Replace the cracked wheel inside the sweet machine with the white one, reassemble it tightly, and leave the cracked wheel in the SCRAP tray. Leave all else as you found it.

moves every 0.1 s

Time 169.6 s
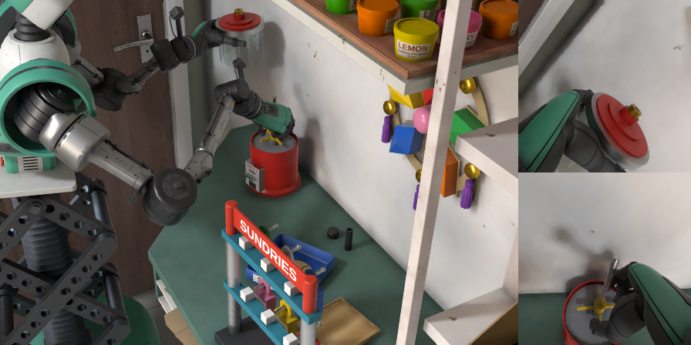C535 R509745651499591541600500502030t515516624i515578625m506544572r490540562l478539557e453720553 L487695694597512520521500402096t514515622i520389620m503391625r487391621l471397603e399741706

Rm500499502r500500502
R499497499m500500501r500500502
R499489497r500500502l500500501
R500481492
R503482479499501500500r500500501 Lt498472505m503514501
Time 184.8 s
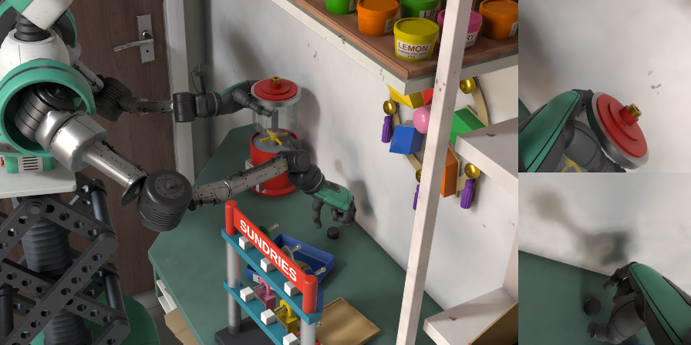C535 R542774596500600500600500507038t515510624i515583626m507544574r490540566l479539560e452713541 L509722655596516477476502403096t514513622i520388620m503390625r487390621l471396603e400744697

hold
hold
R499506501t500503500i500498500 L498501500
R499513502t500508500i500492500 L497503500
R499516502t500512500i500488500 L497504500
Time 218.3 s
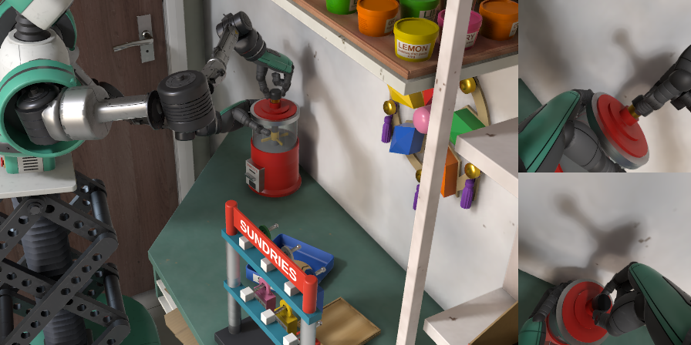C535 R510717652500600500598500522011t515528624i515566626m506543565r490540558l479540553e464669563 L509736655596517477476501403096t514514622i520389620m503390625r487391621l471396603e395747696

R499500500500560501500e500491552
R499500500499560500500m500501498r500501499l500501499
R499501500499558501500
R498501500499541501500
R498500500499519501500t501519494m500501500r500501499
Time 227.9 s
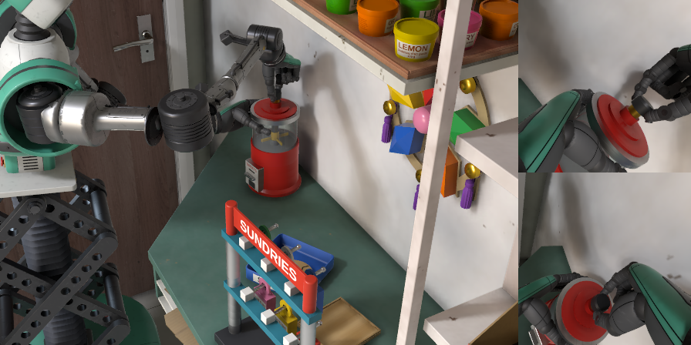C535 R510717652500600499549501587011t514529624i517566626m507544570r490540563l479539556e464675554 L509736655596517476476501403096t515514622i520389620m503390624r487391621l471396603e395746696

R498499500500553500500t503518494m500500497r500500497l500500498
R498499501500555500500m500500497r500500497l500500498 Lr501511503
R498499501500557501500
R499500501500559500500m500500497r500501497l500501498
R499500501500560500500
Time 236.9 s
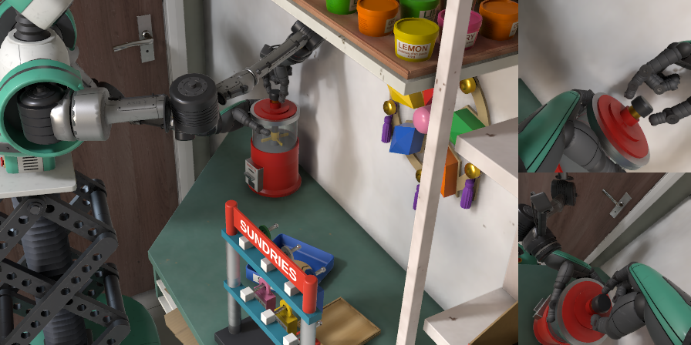C535 R510717652500600500445500584022t515521625i515573626m506544574r490540566l479539560e466680578 L509736655596517477476501403096t515515622i520389621m504391625r487392621l472397603e395747696

R500499499t500506500i500494500
R501499499500501499500i500494500
R500499500500502499500t500505500
R500500500500508500500t500502500 L499498500499500500500
R500500499500527500500t501512497i502486496m500500498r500500499l500500499 Li501506503m501517502l500501501
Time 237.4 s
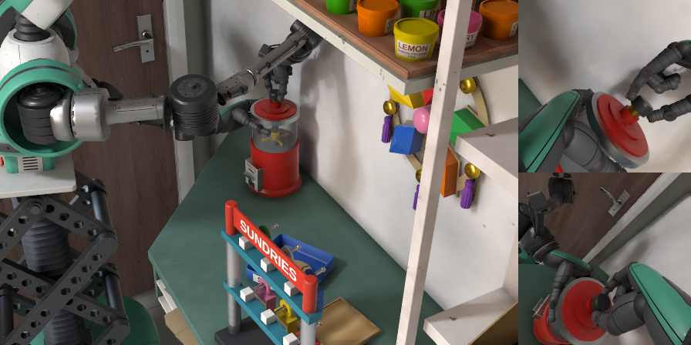C535 R510717652501600500447501585015t515527625i515569626m506544574r490540566l479539560e466681576 L509736655596517476476501403096t515513622i521389620m504390625r487391621l471396603e395747696

R500499499500546500500t502523492i504475491m500500497r500500497l500500497
R499498498501554500500t503530488i505469487m500500497l501500497e495495447 L499499500
R499498499502554500500t504528489m500500497r500500497 Lt499475504m502517502l500503502
R499498500502553500500t504528489m500500497r500500497l501501498 L499499501
R499498500502552500500m500500497l500500498e495478485
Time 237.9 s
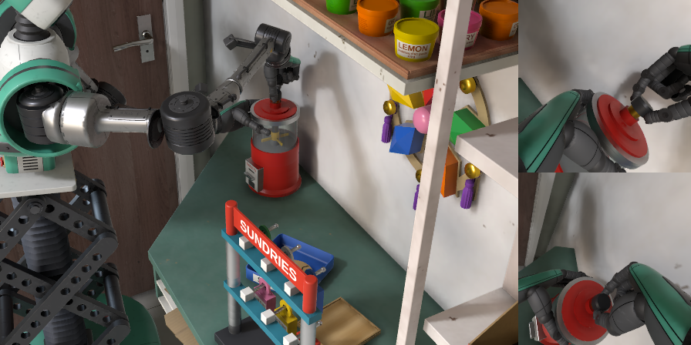C535 R510718652500600499532501595010t515529624i515566625m506544570r490540562l479540556e464678555 L509736655596517476476500403096t514514622i521388620m504390625r487391621l471396603e395747696

R499498500501552500500m500500497r500500497l500500498e497481496
R499499500501553501500m500500497l500500498e501490509 Li500506502r501509502l500501501
R499499501501555501500m500500497r500501497l500501498
R500499501501557500500
R500499501500558500500t504527489i505471488m500501497l500501498
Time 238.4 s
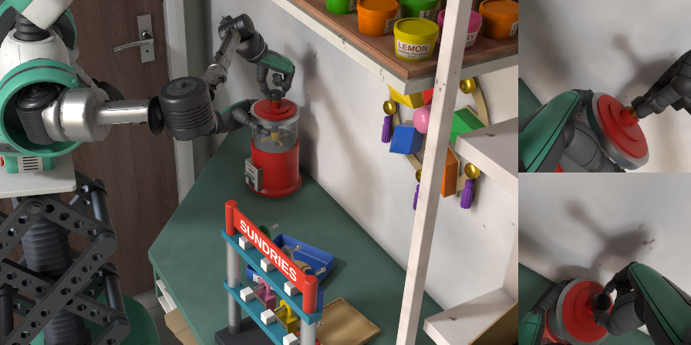C535 R510717652500600500595500530011t515529624i515566625m507544565r490541558l479541553e465671561 L509736655596517476476500403096t513514622i521389620m504390625r487391621l471396603e395747696

R500500500500559501500i505472489r499501498e501486549
R500500500500560501500
R500500501500560500500t508529489i498472488r500501499l500501499e495496558
R499500501500549500500t512529489i495473488r500502499
R499500500499528501500
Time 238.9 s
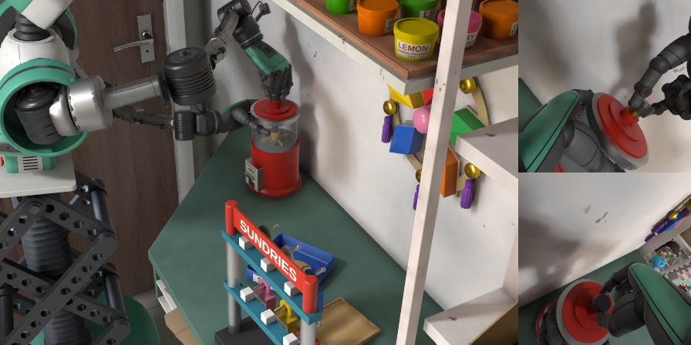C535 R510717652501600500582499442011t510529624i518564625m507545563r490542556l478542551e464668586 L509736655596517476476500403096t513514622i521389620m504390625r487391621l471396603e395746696

Rt511529489i502474489
Rt511527490i501476490 Lt501474505m501515502l500502501
Rt508526491i503478492
R500500500500499500500t502515496i502488497
R500500501500498500500t497502500i499499500
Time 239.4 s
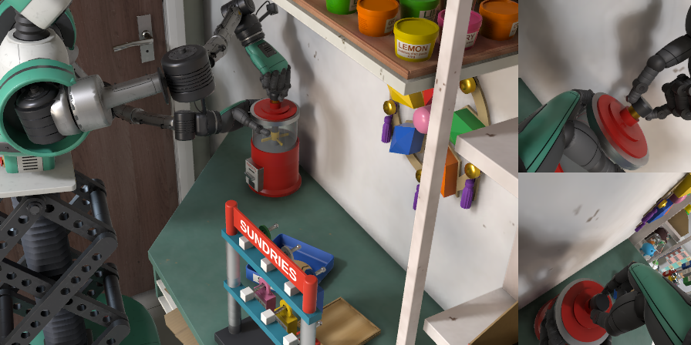C535 R510717651500600500572499431012t519528624i515565625m507545563r490543555l478542551e464669589 L509736655596517476476500403096t513515622i520389621m504390625r487391621l471397603e395746696

R500500501500498500500t497499500i500501500
R500501500500497500500t498499500 Lt502473505r500508502l500501500
R500500500500487500500t499499499i500501499
R500500500500467500500t499498500i500502500e504494467 Lt503473505l499500500
R499499500500449500500t499493500i500507500m500499504r500499502l500499501
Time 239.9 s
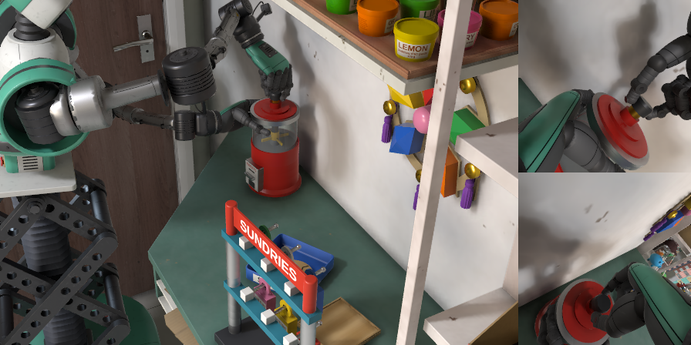C535 R510717652500600500585500448017t516524624i515569625m507545563r490543555l478542551e464668583 L509736655596517476476500403096t514515622i521389621m504391625r487391621l471396602e395747696

R498498499500442499500m500498507r500498506l501498505
R499498499500441499500t499497500i500503500m500498507r500499504l500499503e500505446
R499498500500441499500t499501500m500500506r500497504l501499505
R499498500500441499500t500502500i500499500m500501504r500498504l500499504
R499498500501443500500m500501503e496514468
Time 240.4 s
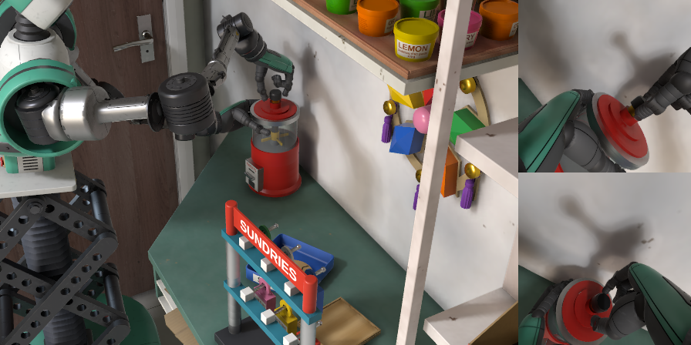C535 R510717652500600499589500545023t515520625i515573625m507543572r490539562l478540557e464671559 L508736655596517476476501403096t514514622i521389620m504390625r487391621l471396602e395747696

R500499499501446500500r500500502l500500502
R501498500501448499500r500500502
R501499500501448499500l501500501
R501499500500447500500r500501501
R500500500500445500500r500501501
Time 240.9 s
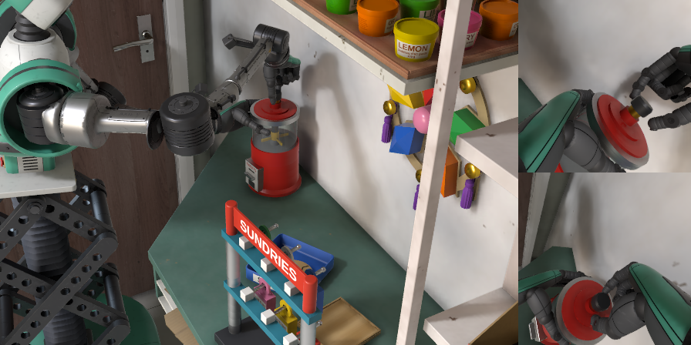C535 R510717651500600499527501596022t515521625i515573625m507544574r490539565l479539559e465680557 L508736655596517476476501403096t514514622i521389620m504390625r487391621l471396602e395747696

R500500501500443500500e506507547 Ll501501500
R500500501500443499500
R499499501501459499500
R498499501500481500500
R499499499
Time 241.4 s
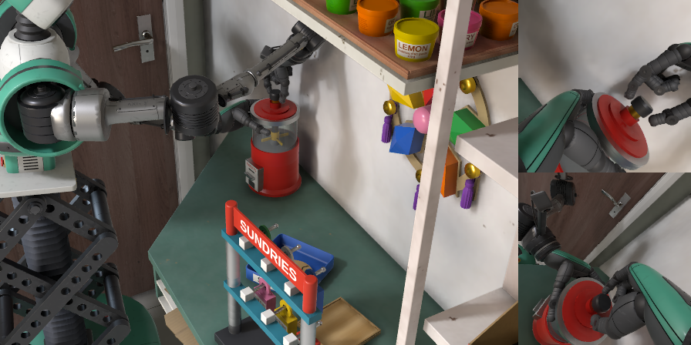C535 R510717652500600501445499584022t515521625i515573625m507544574r490540566l479539560e466681578 L509736655596517476476501403096t514514622i521389620m504390625r487391621l471397602e395747696

hold
hold
R500500500500500499500
Rt500505500i500496500
R499500500500501500500i501490500
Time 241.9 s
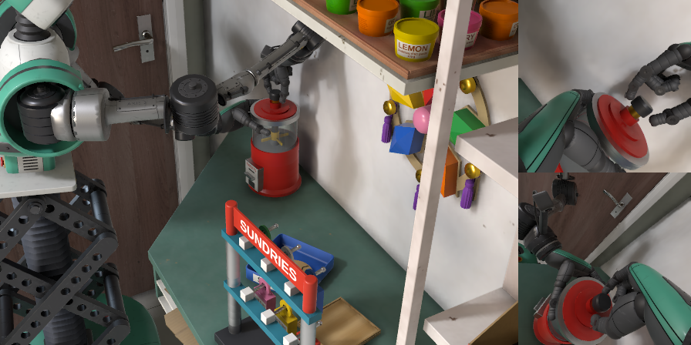C535 R510717652500600500444500583021t515522625i515572625m507544574r490540566l479539560e466681578 L509736655596517476476501403096t514514622i521389620m504390625r487391621l471397602e395747696

R499499500500503500500t500505500i500495500
Rt500505500i500500499
R500499499500511500500t500505500i500501500
R500499500500531500500t500506498i501491498e500500462
R500499499500549500500t501518494i503478494m500500498r500500497l500500498
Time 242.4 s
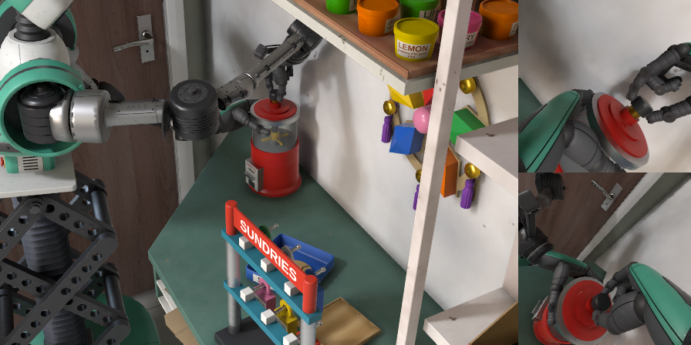C535 R510717652500600500455500589013t515528625i515570625m507544574r490540566l479539560e467682571 L509736656596517476476501403096t514514622i521389620m504390625r487391621l471397602e395747696

R499498499501555500500t503530487i505466486m500500497
R499498499502554500500t504534485i506463483m500500497r500500497l501500497
R498498500502552500500m500500497r500500497e493481473
R498498500501552500500t505533485m500500497r500500497l501500498
R499499501501552501500m500500497r500500497l500500498 Lt504474504i499505501m501515501l499501501
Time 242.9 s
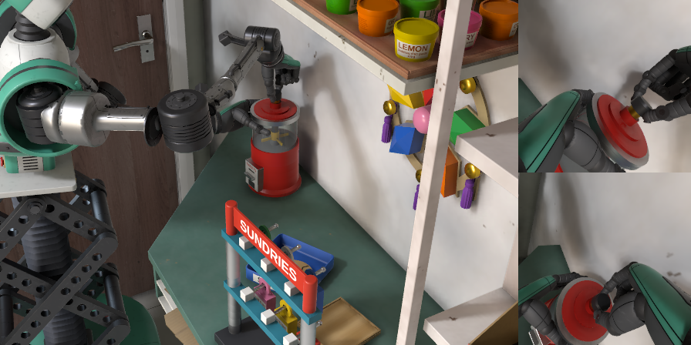C535 R510718651500600499552500586010t514530624i516567625m507544569r490540561l479540556e464675554 L509736655596517476476501403096t513514622i521389620m504390625r487391621l471397602e395747696

R499499501501553501500t505531486i505465484m500500497r500500497l500500498
R499499501500555501500t505530487i504467486m500500497l500500498
R499499501500558500500t505529488i505468487m500500497r500501498l500501498
R499499501500559500500t505528488i504469487m500500497l500501498
R500500500500560500500t505528489m500501498r499501498
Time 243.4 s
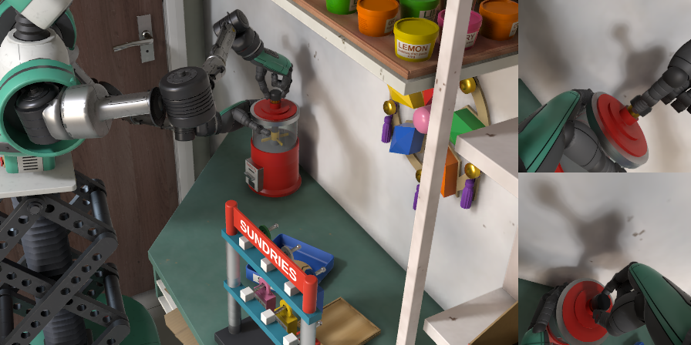C535 R510717652500600500600500506010t516529624i515566625m507544564r491541558l479540552e465669566 L508736655596517476476501403096t514513622i520388620m503389624r487390620l471396602e395747696

R500500500500560501500t503527490i505472489r499501499l500501499e498496555
R500500500500559501500t503526490i504474490m500501499l500501499
R499500500500545501500i503475490r500502499
R499501500499523501500
R499500500499507501500t505526491
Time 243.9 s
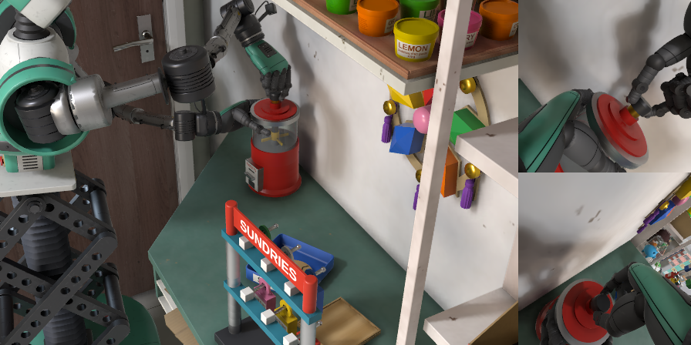C535 R510717652501600500573499431012t514528624i517565625m507545563r490543556l478542551e464669588 L509736655596517476476501403096t514513622i520388620m503389624r487390620l470396602e395746696

hold
Rt506526491i502476491
R499500500500499500500t503513497i501488497
Rt499500500i501500500 Lt503476504i500506503m501517502r501510503l501502501
R499500500500498500500t498499500i501501500
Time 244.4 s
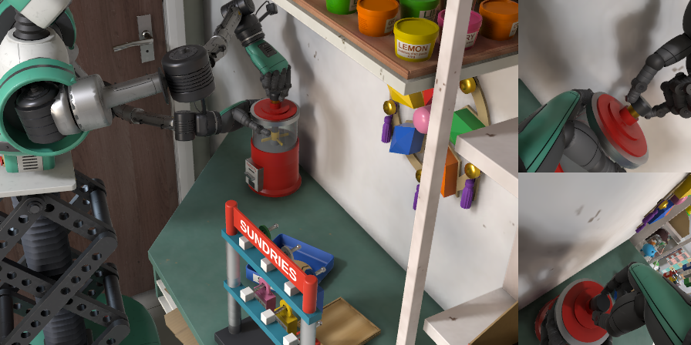C535 R510717652501600500573499431013t515527624i516566625m507545562r490543556l478542551e464669589 L509736655596517476476501403096t514513622i520388620m503389624r487390620l471396602e395746696

R500500500500497500500t498499500i501501500
R500500500500485500500t499498500i501502500
R499499500500466500500t500497500i501503500e505496467
R499499499500452499500t500495500i499506500m500499505r500500503l500499503
R499499499500447499500t501496500i499504500m500499506r500499504e503500449
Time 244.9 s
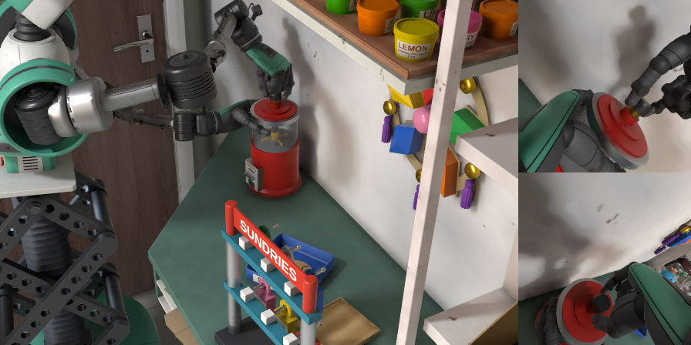C535 R510717652500600499590500457018t514523624i517569625m507545563r490543556l478542551e465668577 L509736655596517476476501403096t514514622i520388620m503390625r487391621l471396602e395747696

R499497500500446499500i499502500m500500506r500496505l501497504
R499498500500446500500i499500500m499500506r500498505l501499504e498506456
R499498500500446500500i499500500m499499505r500500504l500499504
R500498500501447499500m500499504r500501503
R500499500501460499500m500500502r500500502l500500502e497511479
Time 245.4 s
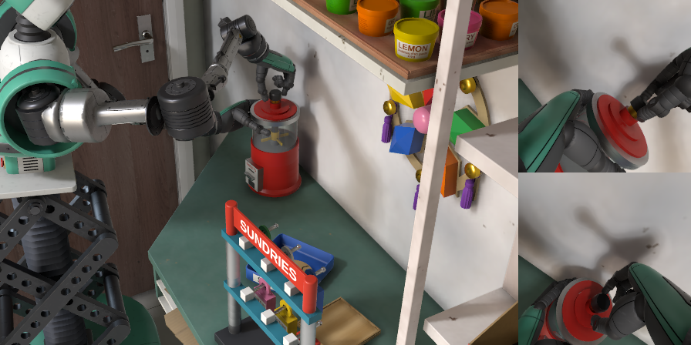C535 R510717652500600499583501555022t515520624i515573626m506543573r490541564l478539558e464672557 L509736655596517476476501403096t514514622i520388620m503390625r487391621l471396602e395747696

R501499500501480499500r500500502
R500498501501494500500
Rr500500501
R499499500
Rt500501500i500499500
Rt500506500i500495500
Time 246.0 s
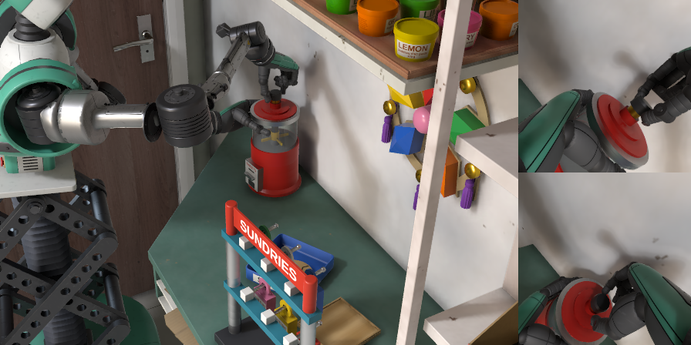C535 R510717652500600500572500570022t515520624i515573626m506543574r490540566l478539559e463673554 L509736655596517476476501403096t514514622i520388620m503390625r487391621l471396602e395747696

R499500500500501500500t500505500
Rt500505500i500494500
R499500500500502500500t500504500i500494500
Rt500504500i500499500
R499499500500502500500t500501500i500496499 Lt505475505r500510503l500502501
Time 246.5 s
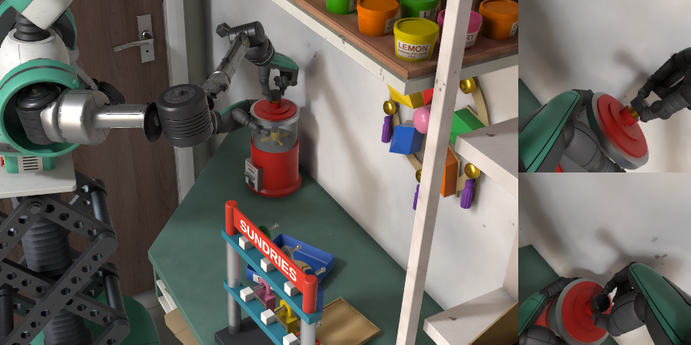C535 R510717652500600500573499568014t515527625i515568626m506543574r490540566l478539559e463673554 L508736655596517476476501403096t514514622i520388620m503390625r487391621l471396602e395747696

R499499500500505500500t501514496i502482495m500500499r500500498l501500499
R499500500500511501500t503527490i505470488m500500497r500500497l501500497
R499500500500518501500t504533486i506464484m500500497r500500497
R498500500500526501500i504466484m500500497r500500497l501500497 Lt505474505i500504501m501514501r500509502
R498500501499536500500t506534485i502465483m500500497r500500497e502487522
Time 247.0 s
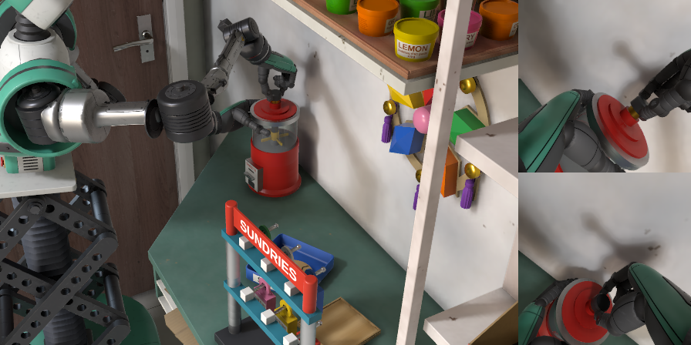C535 R510718652500600501587500549010t513529624i517566625m506544571r490540563l479539556e464672557 L508736655596517477476501403096t514515622i520389621m503391625r487391621l471397603e395747696

R499500500499546501500t508533485m500500497r500500497l500500498 L500498500498500501500
R499500500500553501500t508531487i505467485m500500497r500500497l500500498
R499500500500556501500t508529488i504469487m500500497l500501498e501495549
R499501500500556501500t508527489i504471488m500500497r500501497l500501498
R499501500499556501500t507526491i505474490m500500497e494499555
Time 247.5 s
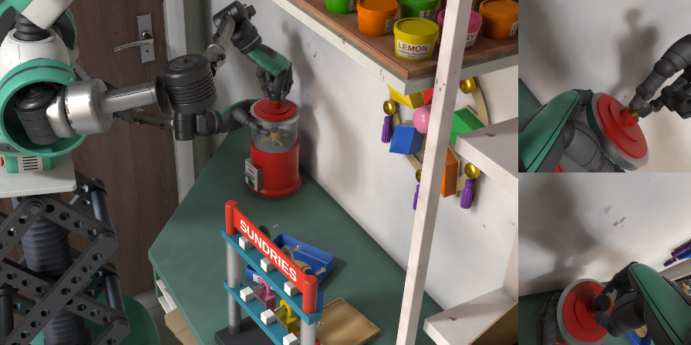C535 R510717652500600501593500463011t513528624i515566625m506544566r490540558l479540553e465668578 L509736655596517476476501403096t513515622i520389620m503391625r487391621l471397603e395747696

R499501500499543500500t508524492i504476492l500501499
R499501500499522500500m500501498r499501499l500501499
Rt512527490i501473489
Rt513527490r499501499l500501499
R499501500t513528490r500501499
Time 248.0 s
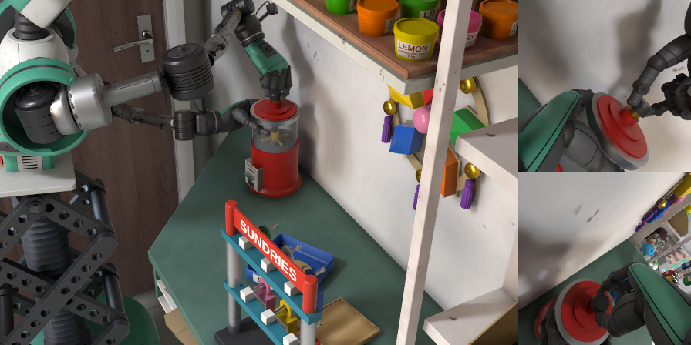C535 R510717651500600499572499430011t512528624i524564626m506545563r490542556l478541551e463668589 L509736655596517476475501403096t513514622i520389620m503390625r487391621l471397603e395746696

Rt512532486i497469485
Rt511534486i496467483
Rt506517495i497483494 Lt507475505i500505502m501515502l500501501
R499501501501498501500t501500500i504498500
Rt501499500i506500500
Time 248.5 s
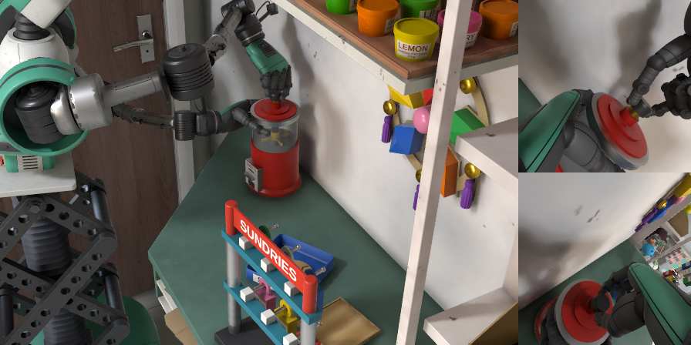C535 R510717651500600500572499431012t512527624i521565626m506545563r490542556l478542551e463668588 L509736655596517476476501403096t513514622i520389620m503390625r487391621l471396603e395746696

R499501501500497500500t501499500i504501500 Ll500504502
R500500501500484500500t501498500i502501500
R500499501500464500500t502496500i501503500m500500501r500499501l500499501
R500498499500450500500t502494500i497507500m500499505r500499504l500498504 Lt507474505r500508502l500502501
R499498499500445499500i494506500m500498507l500499503e503501448
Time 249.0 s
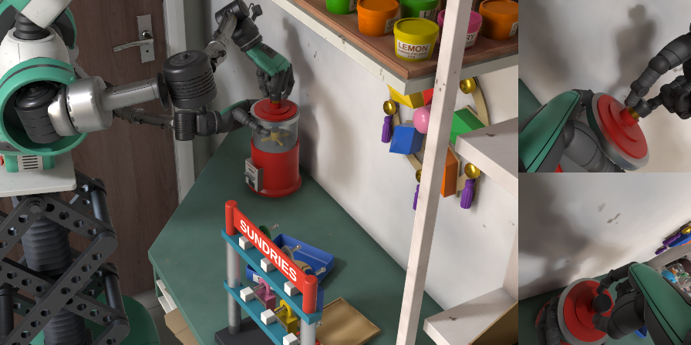C535 R510718652499600499594500467019t514523624i525570626m506544565r490541558l478541552e465668577 L509736655596517476476501403096t513515622i520389621m503391625r487391621l471397603e395746696

R499498499501444499500i493503500m500499507r500499507l501499505
R499499500501443499500m500500506e497506451
R499497500501444499500t501500501i497500500r500499505l500500503
R499497500500444499500i497500500r500500502l500500502
R500498500501458499500m500500501r500500501
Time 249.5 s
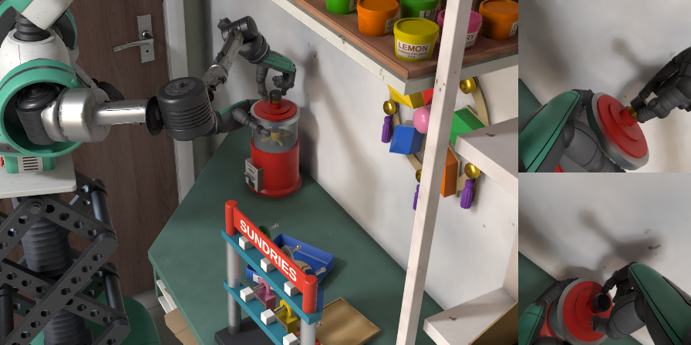C535 R509718652500600499581501559023t515520625i516573626m506543573r490540565l478540558e464672556 L509736655596517476476501403096t514515622i520389620m503391625r487391621l471397603e395747696

R501499500502478499500t500501500
Rl501500501
hold
Rl500499501
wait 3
R498500501
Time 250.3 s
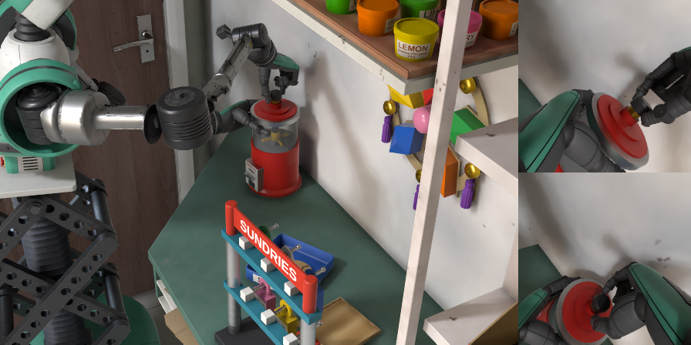C535 R510718652500600501568499574022t515521625i515573626m506543574r490540566l478539560e463674554 L509736655596517476476501403096t514515622i520389620m503391625r487391621l471397603e395747696

hold
R499500501499500500500
R499499500
Rt500504500i500495500
R499498499500501500500t500506500i500493500
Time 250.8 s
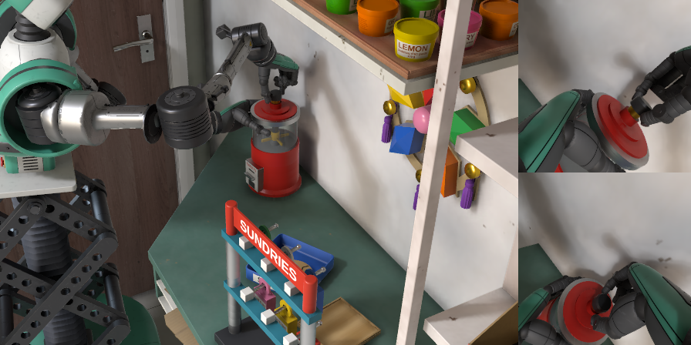C535 R510718652500600500568500574020t515522625i515572626m506543574r490540566l478539560e464674554 L509736655596517476476501403096t514515622i520389620m503391625r487391621l471397603e395747696

R500498499t500506500i500493500
R500499500500501500500t500505499i500498499
R500499500500501500500t500502500i500494499
R499499500500502500500t501515496i502481495m500500499r500500499l501501498
R499499500500504500500t503528489i505469488m500500497r500500497
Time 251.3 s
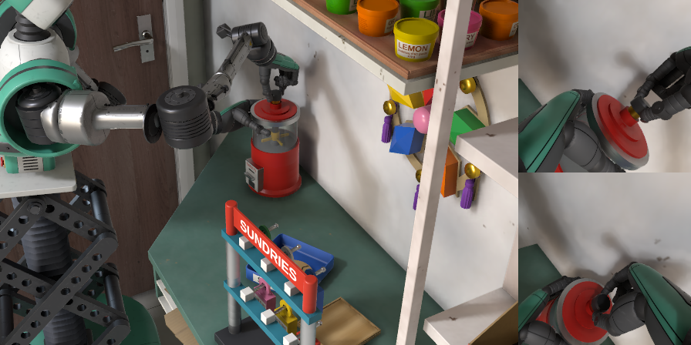C535 R510717652500600500569500572013t515527625i515568626m506543574r490540565l479539559e464674554 L509736655596517476476501403096t514515622i520389620m503391625r487391621l471397603e395747696

R499499500500508500500t504536484i507462482m500500497l501500497
R499499500500513500500t504534486i507464484m500500497r500500497l500500497
R499499500500521500500t503533486m500500497r500500497e500489507
R499499500499531500500t504532487i506466485m500500497r500500497l501501498
R499499500499543501500t505529489i505469487m500500497r500500497l501501498
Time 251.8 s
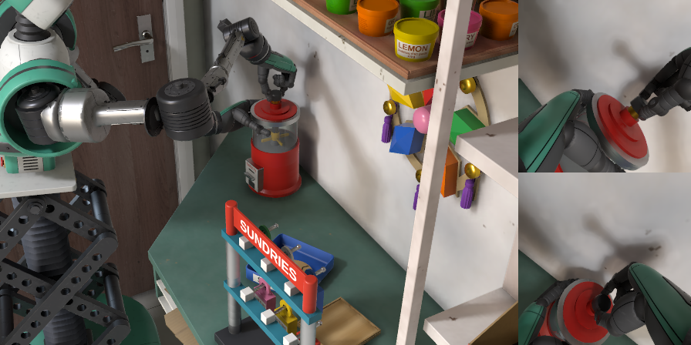C535 R510717652500600500588500548010t511529624i516566626m506543568r490540561l479540555e464670557 L509736655596517476476501403096t514515622i520389621m503391625r487391621l471397603e395747696

R499500499500549501500t508526491i504472489m500500497l500501498
R499499499500541500500t511523492i501475490m500500497r500501497l500500498
R499499498499530500500t515521493i501478492m500500497l500500498
R499499499500487500500t516521494i504479493m500501498l500501498e499500489 L499498500499500500500t507473505i500504501m500515501l500501501
Ri503480493r499501499
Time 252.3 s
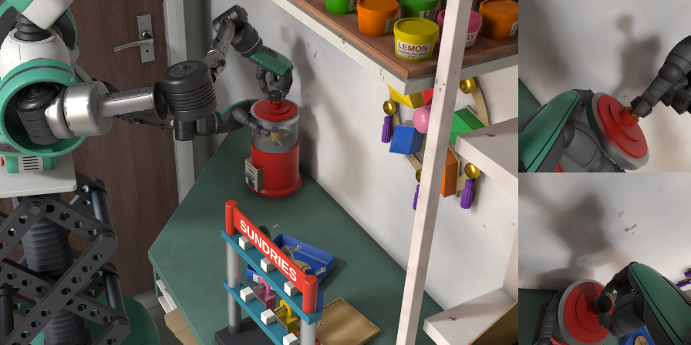C535 R510717652500600500600500503010t508529623i515565625m506544564r490541557l479541552e465668567 L509736655596516475475501403096t514515622i520389620m503391625r487391621l471397603e395747696

R498499498t515522493m500501499
L499498499498499501500l501504502
Rt510522493m500501499r500502499
Rt505511497i501490497r500501500 L499499500499499500500t503487503i500502501m501508501r500504501l500501501
Rt501500500i500499500m500500501r500499500 Lt500499500i499500500m499500500r499500500l500499500
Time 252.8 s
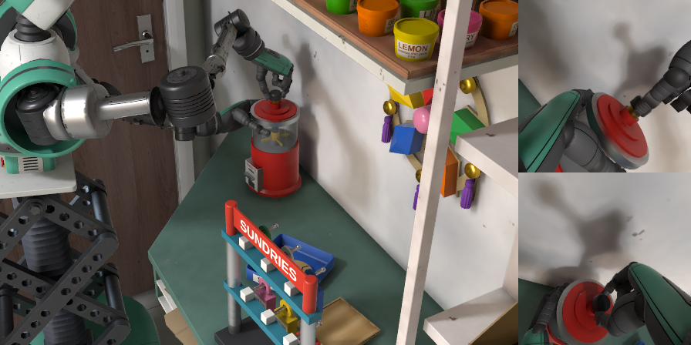C535 R510717652500600501599500515012t512528624i515566625m506545562r490543556l478542551e465668564 L509736655596516476475502403096t514514622i520389620m503390625r486391621l471396603e395747696

Rt500499500i500501500m500499501 Lt500501499i500499499m500499499r500499500l500499499
Rt501498500i500501500 Lt500502499i500499499m500499499r500499499l500499499
Rt501498500i500501500 Lt501502499i501498499m500498499r501498499l500498499
Rt501498500i500502500 Lt501503499i500497498m500497499r500497498l500497498
Rt501492500i500508499m500499504r500499502l500499503 Lt501508496i501490493m501490493r500490493l500489491
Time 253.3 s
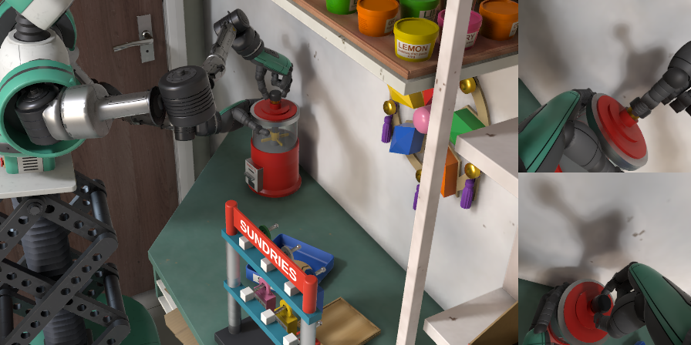C535 R510717652500600501599500515016t512525624i515569626m506544563r490541556l478542551e465668564 L508736655596516476476501403096t514517620i520386618m502387623r486387619l470393601e395747696

Rt502488500i500514499m500500506r500500505 Lt501514492i501486489m501490490r501486489l500486488
Rt502484500i500516500m500500506r500499505l501497504 Lt501513491i501488491m501490490
Rt502486500i501513500m500500506l501499504 Lt498507494m501493494r501493494
Ri500507500m500500505r500500502l500500503 Lt500503496i500498499l499496496
Ri500503500r500500502l500500503 Li500501502r500499499
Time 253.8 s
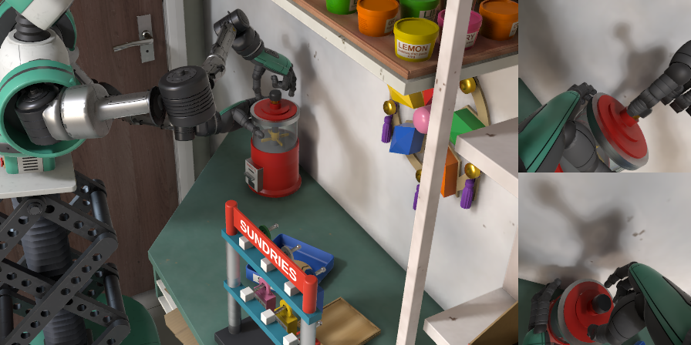C535 R510717652500600501599500515043t514507624i515588625m507543572r490540562l479539556e465669564 L508736655596516476476501403096t514532611i521371608m504374612r487373608l470380589e395747696

Rr500500502 Li500502503l500498498
Rr500500502 Li500502502
Rr500500502l500500501
Rr500500502
hold
R500499500
R500493500 L499499500
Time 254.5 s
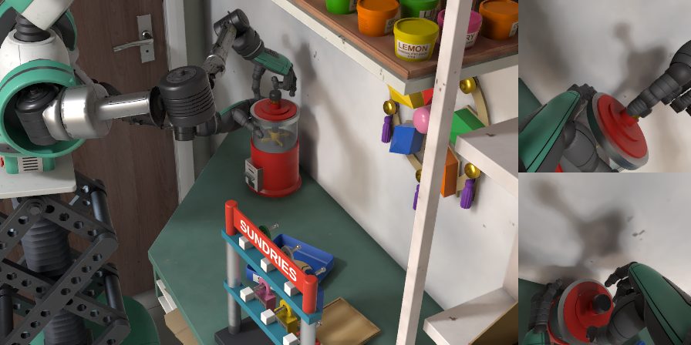C535 R510717652500600501599500515047t515504624i515589625m506544574r490540566l478539559e465668564 L508736655596516476476501403096t515533609i521373610m504373611r487373607l470377586e395747696

R499482500
R495474497 L495499501
R487470492 L488498503
R477472484 L478496505
R466476477 L470494506
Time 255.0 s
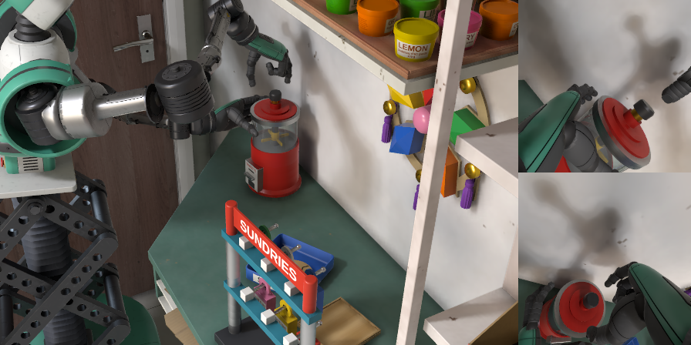C535 R505706649500600501599500515047t515504624i515589625m506544574r490540566l478539559e463664560 L504735656596516476476501403096t515533609i521373610m504373611r487373607l470377586e392748698

R465482476 L466494508e477502517
R471487480 L465494508
R482492488 L470495508500500500500
R492497495 L477497506
L487497504
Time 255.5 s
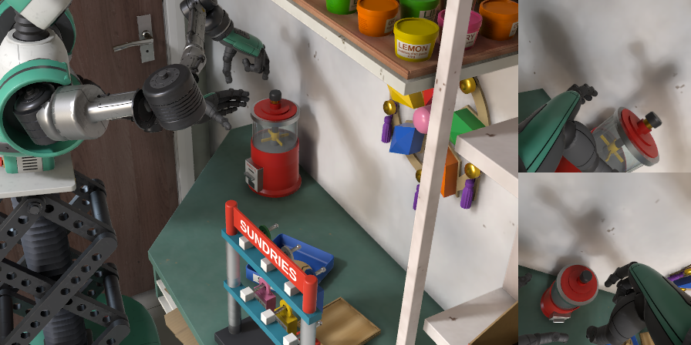C535 R493700641500600501599500515047t515504624i515589625m506544574r490540566l478539559e460662552 L488732660596517476476501403096t515533609i521373610m504373611r487373607l470377586e381749705

hold
hold
L500500499
hold
hold
